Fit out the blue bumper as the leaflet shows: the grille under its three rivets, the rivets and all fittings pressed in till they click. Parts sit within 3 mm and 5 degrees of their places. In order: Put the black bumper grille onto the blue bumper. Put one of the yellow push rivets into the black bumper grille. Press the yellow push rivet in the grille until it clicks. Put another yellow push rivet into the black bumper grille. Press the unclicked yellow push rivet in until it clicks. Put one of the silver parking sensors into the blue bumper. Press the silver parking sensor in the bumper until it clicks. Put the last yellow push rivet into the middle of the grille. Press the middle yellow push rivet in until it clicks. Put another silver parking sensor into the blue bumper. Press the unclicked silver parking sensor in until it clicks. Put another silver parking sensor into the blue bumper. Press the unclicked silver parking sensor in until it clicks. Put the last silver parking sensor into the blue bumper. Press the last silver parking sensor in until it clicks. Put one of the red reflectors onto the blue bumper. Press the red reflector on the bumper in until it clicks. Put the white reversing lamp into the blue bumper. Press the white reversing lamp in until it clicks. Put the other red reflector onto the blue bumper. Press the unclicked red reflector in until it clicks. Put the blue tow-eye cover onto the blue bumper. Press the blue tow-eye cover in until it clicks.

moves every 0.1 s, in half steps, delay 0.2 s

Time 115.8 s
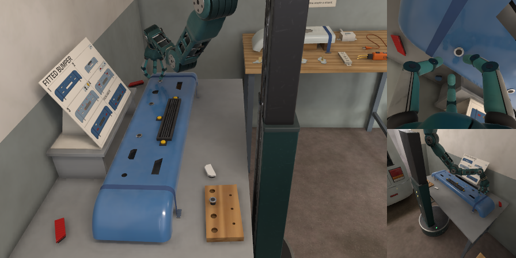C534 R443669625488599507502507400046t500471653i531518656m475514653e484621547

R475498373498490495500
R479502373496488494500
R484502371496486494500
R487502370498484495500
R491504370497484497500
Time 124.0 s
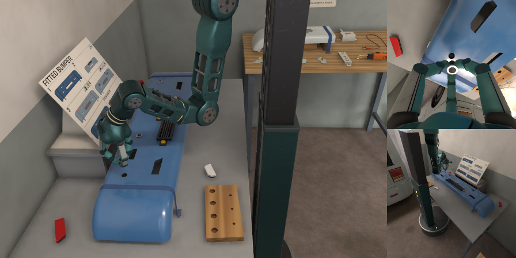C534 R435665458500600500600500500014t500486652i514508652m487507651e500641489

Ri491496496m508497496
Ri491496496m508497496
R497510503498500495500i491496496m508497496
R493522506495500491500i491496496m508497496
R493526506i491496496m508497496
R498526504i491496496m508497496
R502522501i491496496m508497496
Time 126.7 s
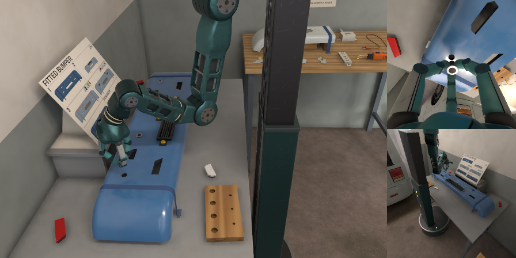C534 R434666459503600497600497500013t500486652i514508652m487507651e499641489

Ri492496496m508497496
Ri492496496m508497496
Ri491496496m508497496
Ri491496496m508497497
Ri492496496m508497497
Ri492496496m508497496
R500502500i492496496m508497496
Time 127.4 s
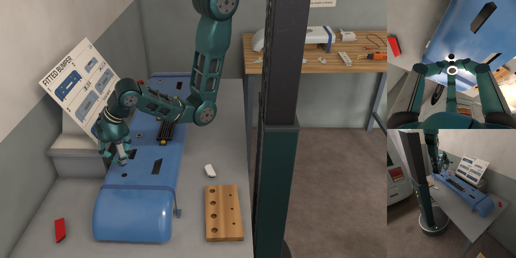C534 R434665458504600497600496500013t500486651i514508652m487508651e498641489

R502514496501500498500i491496496m508497496
R502526495502500496500i491496496m508497496
R502532496503500497500i491496496m508497496
R501532498i491496496m508497496
R500526500i491496496m508497496
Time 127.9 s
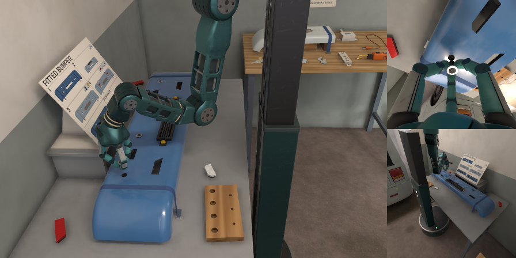C534 R434669458505600498600495500013t500486651i514508652m487507651e498641489

R500518500i491496495m508497496
R500514500i491496495m508497496
R500514500i491496496m508497496
R500512500i492496496m508497496
R500510500i492496496m508497496
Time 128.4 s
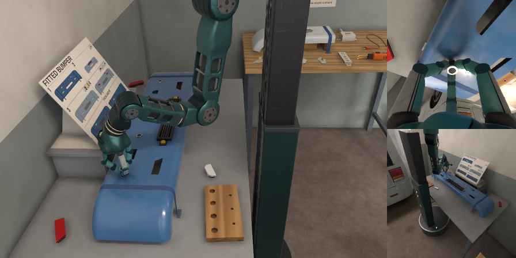C534 R434675458506600499600494500013t500486651i514508651m487507651e500641490

Rm508497496
R502502501m508497497
Ri491496496m508497497
Ri491496496m508497496
Rt500503499i494497497m506498497
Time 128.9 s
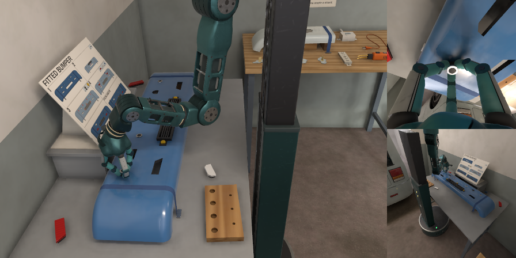C534 R434677458505600499600495500013t500486651i514508652m487508651e501641491

Rt500501500i498499499m502499499
Rt500499500i501500500m499500500
Rt500498500i501501500m499501500
Rt500498500i501501500m498501500
Rt500497500i502501500m498501500
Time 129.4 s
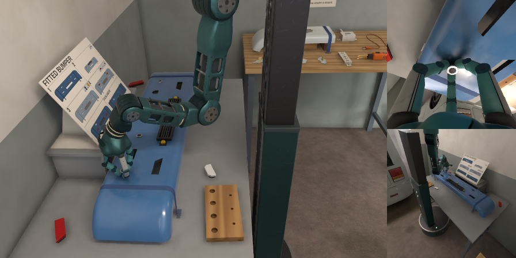C534 R434677458505600499600495500016t500485652i515509652m486508652e501641491

Rt500493500i505503500m495503500
Rt500489501i506503500m494503501
Rt500489501
Rt500491502m497502501
Rt500493501
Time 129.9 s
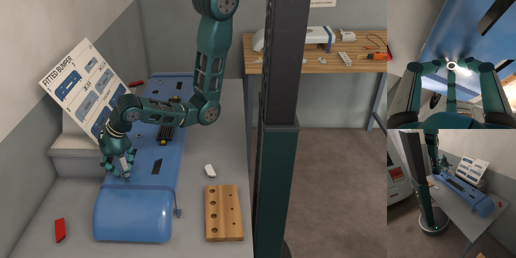C534 R434677458505600499600495500029t500477651i520512652m480511652e501641491

R498500499t500495501
R498496499
R498488499497500501500
R497480497497500503500t500502501
R495484491492500508500t500504500
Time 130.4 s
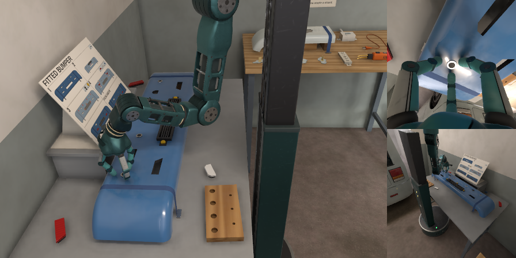C534 R434676458505600499600495500037t500469652i522513652m478512653e501641491

R492492483488500512500t500504500
R493500482487502514500
R492502483489502515500
R495508491492500509500t500501500
R498512495
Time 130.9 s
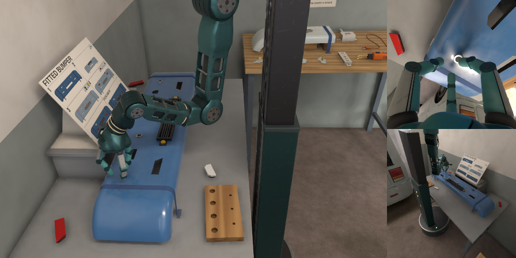C534 R432674454496599490600504499034t500473653i522513652m478512653e503642492

R498516499
R500520500
R500522500i502501502
R499526497
Ri504503504
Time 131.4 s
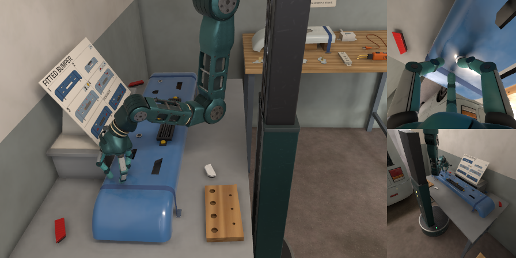C534 R432676453493599487600507499032t500474653i519511649m478512653e506642493

Ri506503506
Ri507504506
Ri508505507
R496520494t500497500i512507507m497502500
R496508494t500492500i519511507m492505500
R493494495497500501500t500487500i526515506m488507500
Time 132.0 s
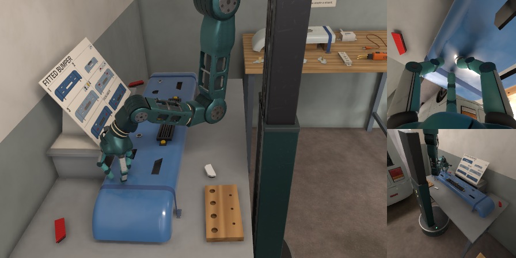C534 R432676453493599488600507499032t500474653i518511649m478513653e506642493

R477474488497504512500t500487500i531518504m488507500
R456458481495512522500i529517501
R425456463489520530500i512507499
R400466450486528531500i493496498
R387470440486534518500i487493499
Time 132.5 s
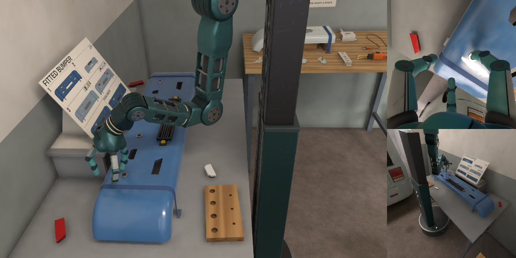C534 R424670449481597485598518492077t500458653i549529655m464521653e503642492

R386468437486538503500i489494499
R398460444492538488500
R413454455500538476500
R434454467504534471500
R450458474508528473500
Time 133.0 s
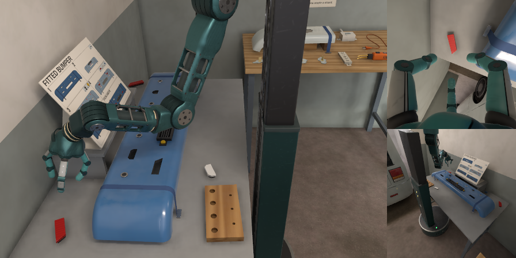C534 R395660433472595485589520459069t500458653i538522653m464521653e481633474

R462470481509520475500
R470480485508516477500
R478490490508512482500
R487498494508508486500
R493504497504506491500
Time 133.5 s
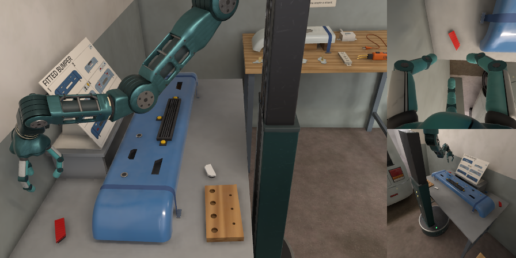C534 R384652427494600496581503441068t500458653i537522653m463521653e456607458

R496506498502504495500
R498508499
R498508499
hold
R500502500500500500500
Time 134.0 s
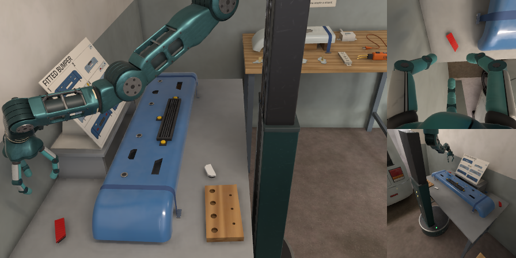C534 R383653426500600500578500438068t500458653i537522653m463521653e450595454

hold
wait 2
R500506500e498504499
R500518500e498514499
R499528502e500528500
R499538502e500536500
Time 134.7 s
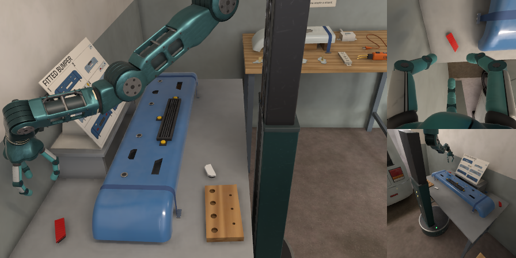C534 R383655426500600500578500438068t500458653i537522653m463521653e450595453

R500548500e498536499
R500544500e498536499
R500536500e500536500
R500534500e500536500
R500536500e500536500
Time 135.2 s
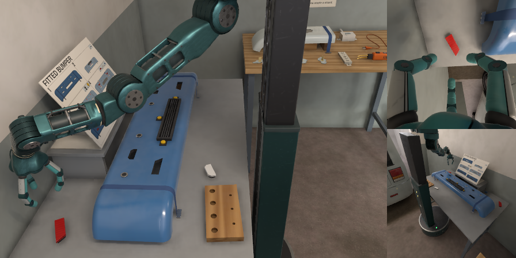C534 R382666426500600500578500438068t500458653i537522653m463521653e450604453

R500536500e500536500
R500536500e500536500
R500536500e500536500
R500534500e500536500
R500534500e500536500
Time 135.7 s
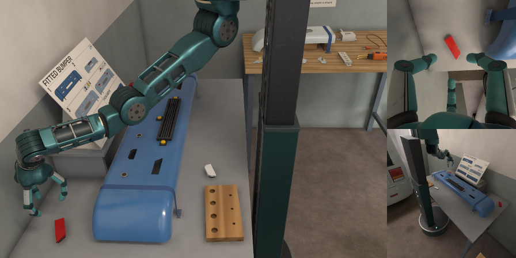C534 R383676426500600500578500438068t500458653i537522653m463521653e450614453

R500536500e500536500
R500536500e500538500
R500536500e500540500
R500538500e500540500
R502540501e500540500
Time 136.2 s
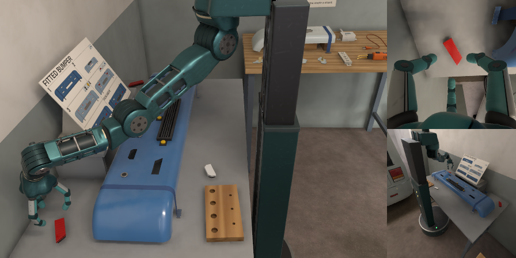C534 R383685426500600500578500438068t500458653i537522653m463521653e450624453

R500538500e500538500
R500538500e498538499
R500534500e500538500
R499524502e500536500
Re500522500
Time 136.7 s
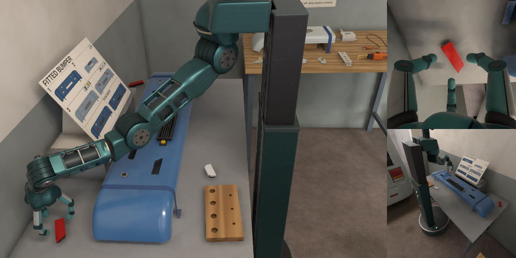C534 R383696426500600500578500438068t500458653i537522653m463521653e450635453

R500502500
hold
hold
hold
R502520501t500504500i496498500m504498500
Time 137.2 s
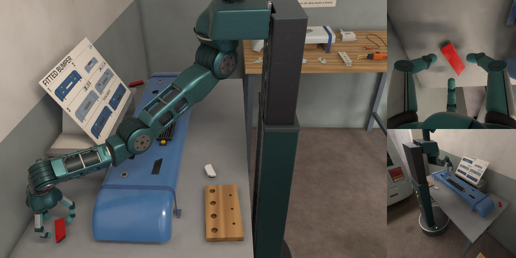C534 R382698426500600500578500438068t500458653i537522653m463521653e450639453

R502538501t500510500i491495500m509495500
R502534501t500513500i489494500m511494500
R500518500t500513500i489493500m511494500
Rt500505499i495497499m504497499
R500500500t500505499i494496498m506497498
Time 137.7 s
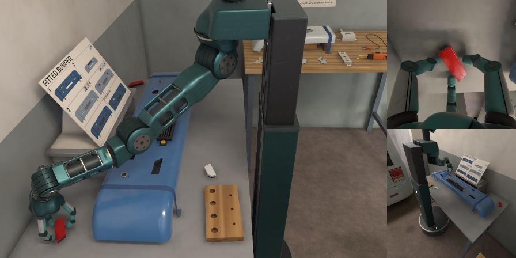C534 R383705426500600500578500438047t500469653i528516653m472516653e450639453

Rt500507497i490494496m509495496
Rt500508497i488493495m511494496
Rt500507497
hold
hold
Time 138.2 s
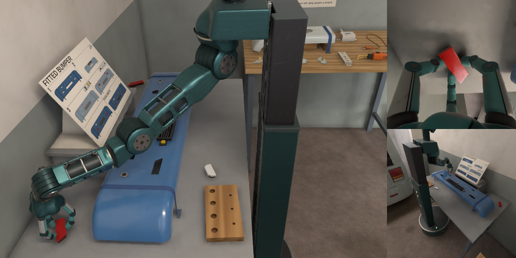C534 R383705426500600500578500438035t500475651i526515653m480511650e450639453

R500496500
R500488500e500488500
R500478500e500476500
R500466500e500464500
R502456501e500460500
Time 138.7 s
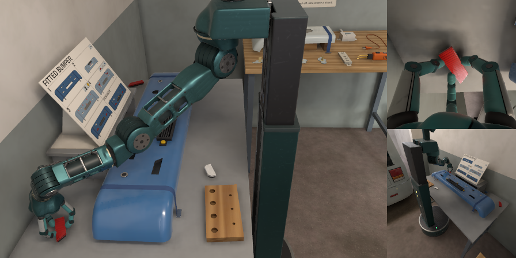C534 R383703426500600500578500438034t500476651i526515653m481511650e450638453

R500448500e502458501
R500450500e500460500
R502456501e500462500
R500456500e500460500
R500460500e500460500
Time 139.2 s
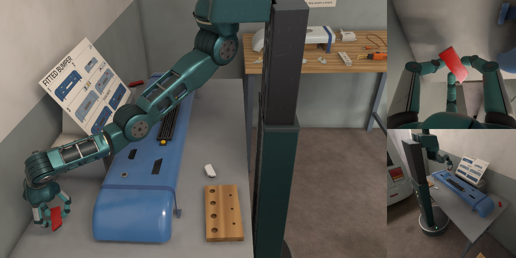C534 R383690426500600500578500438033t500477651i526515653m481511650e450628453

R502462501e500460500
R502460501e500458500
R500458500e500456500
R500458500e498456499
R500456500e500458500
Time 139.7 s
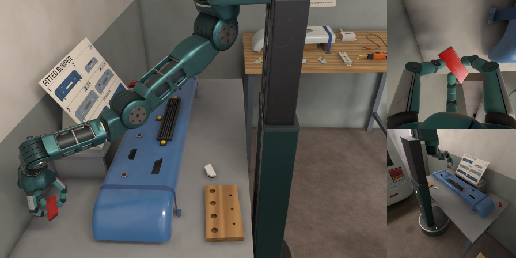C534 R383679426500600500578500438033t500478650i526515653m481511650e450616453

R499456502e500458500
R499458502e500456500
R500458500e500456500
R500460500e500458500
R500464500e500458500
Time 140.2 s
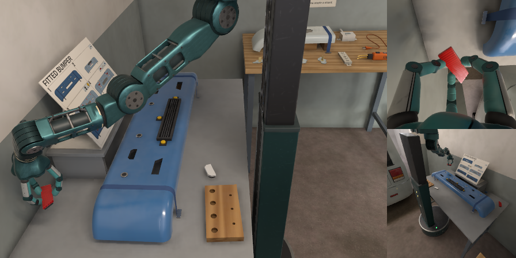C534 R383667426500600500578500438033t500478650i526515653m481511650e450605453

R500474500e498456499
R500484500e498472499
hold
hold
hold
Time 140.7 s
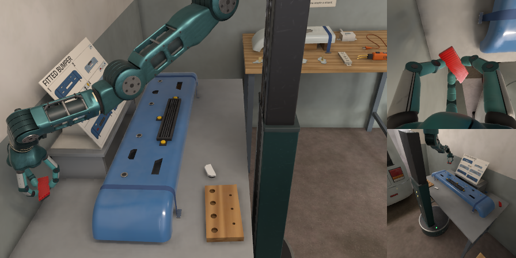C534 R383660426500600500578500438033t500478650i527515653m481511650e450594453

hold
R500494500
R503488499499500502500
R504488500497504507500
R507490499494510513500
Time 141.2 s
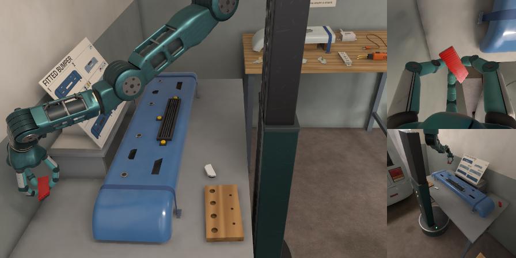C534 R383659426500600500578500438033t500478650i527515653m481511650e450594453

R512492499488516519500
R516494498482522525500
R525496498476532529500
R529498498469538530500
R532504497464542528500
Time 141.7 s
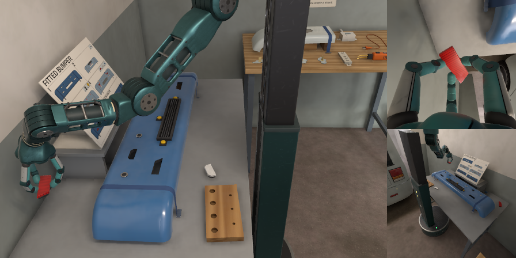C534 R385657426482598490568505427033t500478650i527515653m481511650e458609457

R533506495461544524500
R535508494458542521500
R537510494455540518500
R540510493452538514500
R542510494450536511500
